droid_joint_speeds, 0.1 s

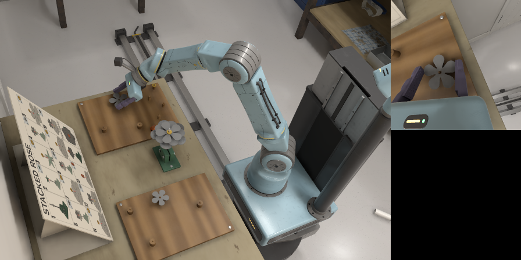R joints 36 25 -20 106 73 44 63, 503 -398 26, 76 -15 -63, -21 -98 -2, 64. Torso joints 291. Camera 799 595 1166, -34 -52 -79, -90 41 11

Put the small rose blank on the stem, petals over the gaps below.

[-0.03, -0.05, -0.03, -0.04, -0.13, 0.02, 0.14, 0.24, 0.000]
